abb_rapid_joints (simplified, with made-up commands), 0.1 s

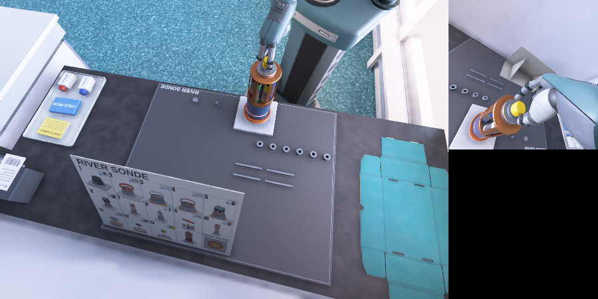R joints -13 -7 133 17 0, 461 112 301, 0 0 -100, 97 24 0, 12, tips 0 28 125, 30 64 126, 6 45 70. Torso joints 612. Base. Camera 823 347 732, -23 -28 -93, -74 68 -2
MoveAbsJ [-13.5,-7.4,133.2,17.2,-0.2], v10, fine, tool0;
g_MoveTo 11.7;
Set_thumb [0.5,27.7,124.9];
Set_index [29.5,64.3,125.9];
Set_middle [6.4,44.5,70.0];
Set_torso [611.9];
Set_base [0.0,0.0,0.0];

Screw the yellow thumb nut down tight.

g_MoveTo 0.0;
Set_thumb [4.5,39.7,123.9];
Set_index [27.5,53.3,123.9];
Set_middle [6.4,44.4,70.0];
Set_base [0.1,0.0,0.0];
